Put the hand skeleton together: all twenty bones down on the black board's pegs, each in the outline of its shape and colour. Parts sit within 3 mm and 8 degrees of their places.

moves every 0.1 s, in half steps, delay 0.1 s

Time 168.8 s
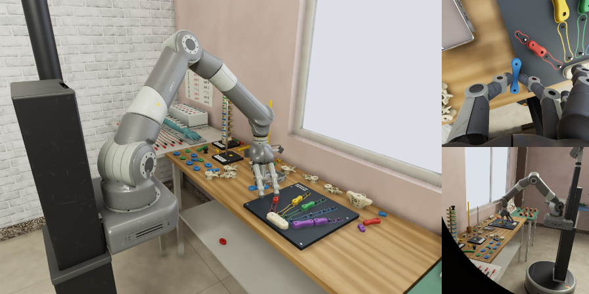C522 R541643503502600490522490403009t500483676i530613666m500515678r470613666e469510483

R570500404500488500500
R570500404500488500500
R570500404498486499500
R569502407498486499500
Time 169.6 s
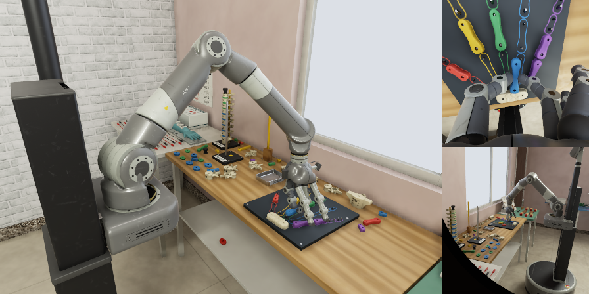C522 R567646468503600491539490408009t500484676i530613666m500515678r470613666e490512468

R506506492
hold
R499500502
hold
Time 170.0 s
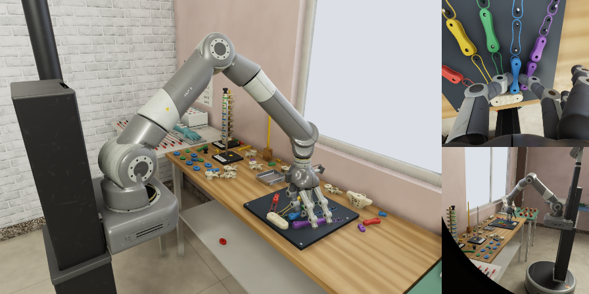C522 R568647467503600491539491408009t500484676i530613666m500515678r470613666e491513468

hold
R500504500
R500508500499500497500
R500512500
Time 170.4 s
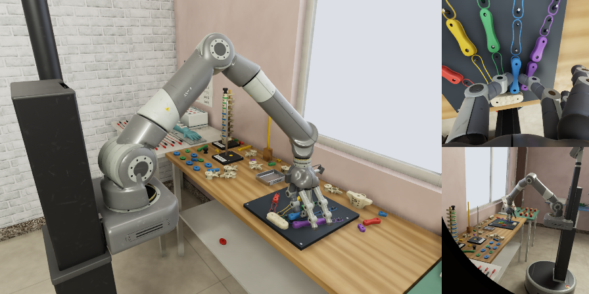C522 R568648467504599491539490408009t500484676i530613666m500515678r470613666e491513468

R499514502
R500512500
R500508500
R500504500
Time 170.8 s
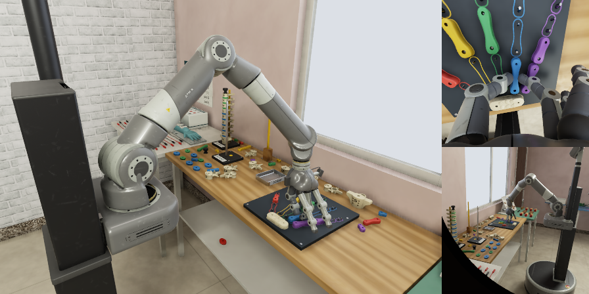C522 R568650467505599491539490408009t500484676i530613666m500515678r470613666e492514469

R500502500
hold
hold
R500500500t500502499m500497499
Rt500499500m500499500
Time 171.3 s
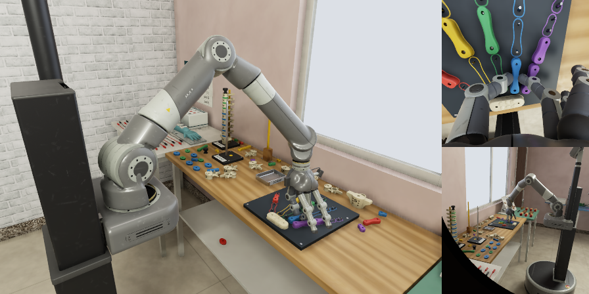C522 R568650467505599491539490408009t500484676i530613666m500516678r470613666e492515469

R500498500t500498500m500501500
R499496502t500497500m500503500
R498488504t500496500m500504500
R494476508t500501500m500500499
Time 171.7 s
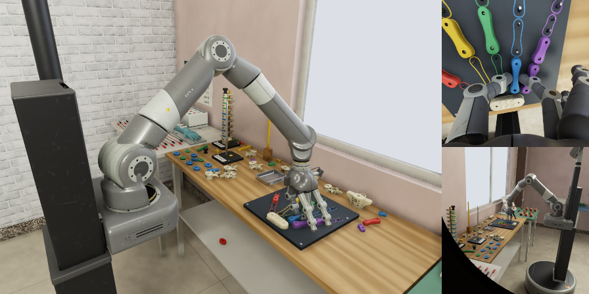C522 R568649467505599491539490408014t500481676i530613666m500518679r470613666e491514469

R480466527t500495500i500504497m500503500r500504497
R463464547i500508494r500508494
R446474573499502502500t500496500i500509493r500509493
R435488590499504502500i500507494m500501500r500507494
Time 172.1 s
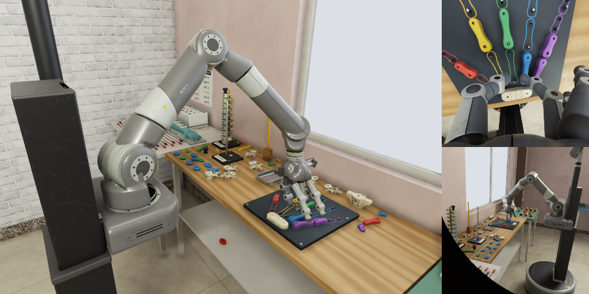C522 R562643475505599491539490408020t500478676i530618662m500520678r470618662e486510470

R428498600
R426500601500504500500i500503498r500503498
R426500601500504500500
R426500601500504500500
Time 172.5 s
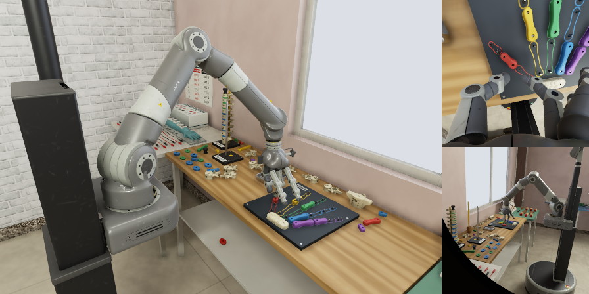C522 R544642499504599490535489407021t500477676i530625656m500521678r470625656e470509480

R426500601
R424500600499502502500
R426500601499504502500
R426502601
